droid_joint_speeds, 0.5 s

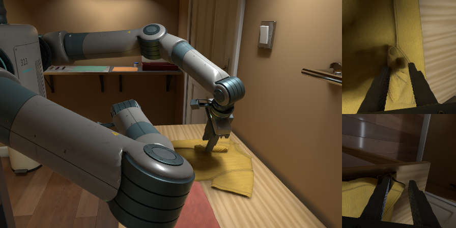R joints 74 36 -95 137 -123 41 -73, 390 65 820, 0 76 -65, 0 65 76, 36. L joints 99 -10 -121 58 102 -94 62, 673 8 820, 0 50 -87, 0 87 50, 36. Torso joints 592. Base. Camera 394 -762 1215, 17 93 -34, 99 -17 3

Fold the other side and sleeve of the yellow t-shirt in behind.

[0.28, 0.09, -0.03, 0.10, 0.31, 0.09, -0.03, 0.69, 0.08, 0.04, 0.14, 0.04, 0.06, 0.02, 0.00, 0.67, 0.000, 0.000, 0.000, 0.000]
